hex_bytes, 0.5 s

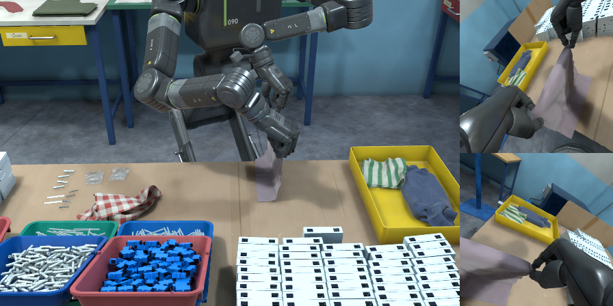R 122 648 1022, 4 99 13, 98 -1 -18, 0, tips 15 41 125, 19 53 126, 7 45 63, -10 43 56, -22 41 51. L 115 648 1243, -9 100 1, -82 -8 57, 0, tips 15 -39 124, 17 -53 125, 6 -45 63, -10 -43 56, -22 -42 51. Base. Camera 808, -1 53 85, 100 1 0

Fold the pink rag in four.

83297091F9287FE82DFFF80080080080080080080080080080080080080080080071C6C28F87BD8087C3FFF800800800800800800800800800800800800800800800800800800
